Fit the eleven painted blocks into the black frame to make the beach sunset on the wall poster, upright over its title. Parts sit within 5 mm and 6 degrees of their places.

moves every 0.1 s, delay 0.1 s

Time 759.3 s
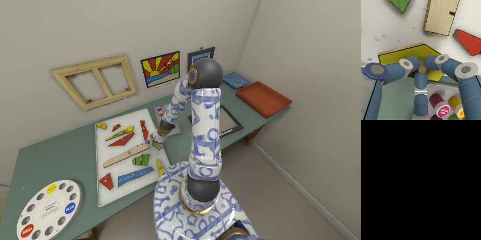C551 R460677350463592510482482597009t500490646i511507646m489507646e516547328 E471551

hold
R503498502
R507495505501499501500
R516490512504498504500
R525486519506497507500
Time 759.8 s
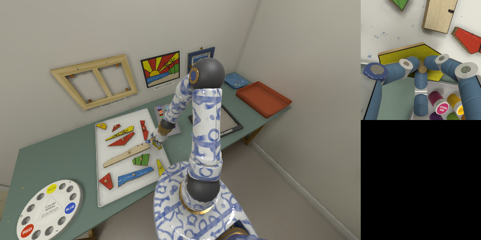C551 R462676351463592511482482597009t500490646i511507646m489507646e518546327 E471551

R534486526507496509500
R538488529508496509500t500507497i492495496m509495496
R540490530508496508500t500508496i490494495m510494495
R540492530507496507500t500507497i492495496m509495496
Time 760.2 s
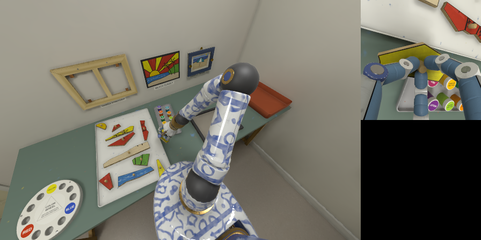C551 R474670361452586517480470593009t500490646i511507646m489507646e543549325 E471551

R539493530506496505500t500505497i493496496m507496496
R539495530504496503500
R539496530503496501500
R539497531501496499500t500506497
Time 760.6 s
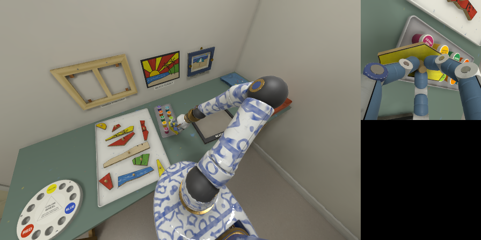C551 R491667374444580521476460589009t500489646i511507646m489507646e561556320 E471551

R539499531499497496500
R538500531498496494500
R538501531497496493500t500507497i492495496m508495496
R538502531495496491500t500508496i491494495m510494495
